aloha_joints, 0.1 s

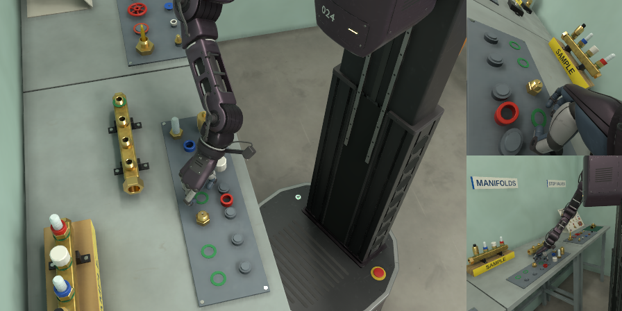R joints 30 38 -85 98 -4 -54 80, 391 -92 15, 0 0 -100, 98 17 0, 23, tips 14 15 90, 13 64 91, 5 37 62, -8 34 55, -18 33 50. Torso joints 850. Base. Camera 786 499 1123, -38 -46 -80, -77 63 0
[0.519, 0.666, -1.481, 1.714, -0.065, -0.942, 1.389, 0.28, 0.014, 0.015, 0.090, 0.013, 0.064, 0.091, 0.005, 0.037, 0.062, -0.008, 0.034, 0.055, -0.018, 0.033, 0.050, 0.850, 0.000, 0.000, 0.000]

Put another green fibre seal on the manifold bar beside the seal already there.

[0.503, 0.646, -1.478, 1.665, -0.086, -0.912, 1.399, 0.28, 0.014, 0.015, 0.090, 0.014, 0.063, 0.091, 0.005, 0.037, 0.062, -0.008, 0.034, 0.055, -0.017, 0.033, 0.050, 0.850, 0.000, 0.000, 0.000]
